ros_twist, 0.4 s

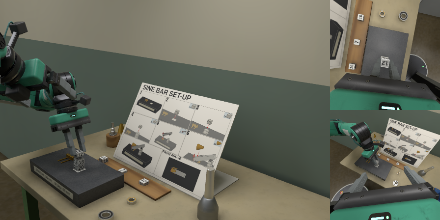R 449 -78 1148, 43 64 -63, 90 -38 23, 110. L 497 102 930, 19 -29 -94, -83 -56 0, 23. Base. Camera 555 -829 1343, 22 93 -30, 98 -22 2

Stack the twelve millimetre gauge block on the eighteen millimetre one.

right_twist: {linear: {x: 0.000, y: 0.000, z: 0.000}, angular: {x: 0.00, y: 0.00, z: 0.00}}
right_gripper: {position: 0.110}
left_twist: {linear: {x: 0.000, y: 0.000, z: -0.012}, angular: {x: 0.00, y: 0.00, z: -0.02}}
left_gripper: {position: 0.013}
cmd_vel: {linear: {x: 0.000, y: 0.000}, angular: {z: 0.000}}
